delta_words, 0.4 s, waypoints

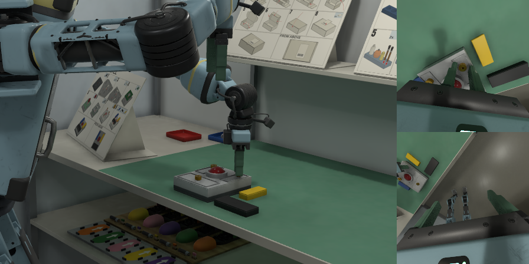R 41 190 1355, 0 100 0, 14 0 -99, 110. L 124 519 1718, 0 100 0, 3 0 -100, 27. Base. Camera 1362, 0 23 97, 100 -2 0

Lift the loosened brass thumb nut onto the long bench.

R down 1 tipaway 0 L right 0 ccw 7 close 15 B500500500
